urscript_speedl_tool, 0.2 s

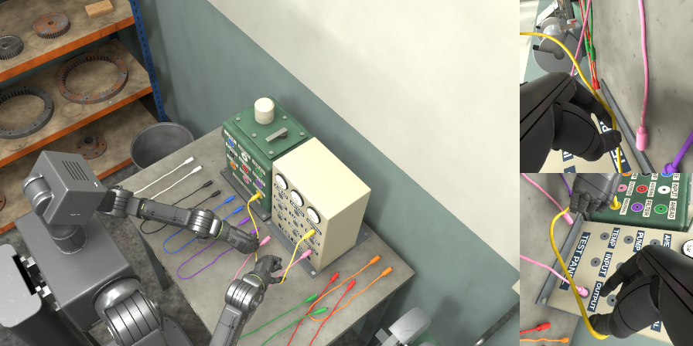R 42 1309 601, 72 67 16, -22 0 98, 13, tips 10 20 105, 13 55 105, 6 37 62, -8 34 55, -18 34 49. L -29 1422 759, 65 60 46, -58 0 81, 0, tips 13 -31 103, 14 -48 103, 5 -38 53, -9 -34 48, -18 -34 44. Base. Camera 1464, -1 81 59, 100 1 0

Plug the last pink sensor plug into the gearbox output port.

speedl(in_tool([0.001, -0.001, -0.002, 0.00, 0.00, 0.00]), a=5) # right
rq_move(212) # right
set_thumb([0.000, 0.000, 0.000]) # right
set_index([0.000, 0.000, 0.000]) # right
set_middle([0.000, 0.000, 0.000]) # right
set_ring([0.000, 0.000, 0.000]) # right
set_little([0.000, 0.000, 0.000]) # right
speedl(in_tool([-0.014, 0.001, -0.046, 0.00, 0.00, 0.00]), a=5) # left
rq_move(255) # left
set_thumb([0.000, 0.000, 0.000]) # left
set_index([-0.001, 0.005, 0.003]) # left
set_middle([0.000, 0.000, 0.000]) # left
set_ring([0.000, 0.000, 0.000]) # left
set_little([0.000, 0.000, 0.000]) # left
set_base([0.000, 0.000, 0.00])
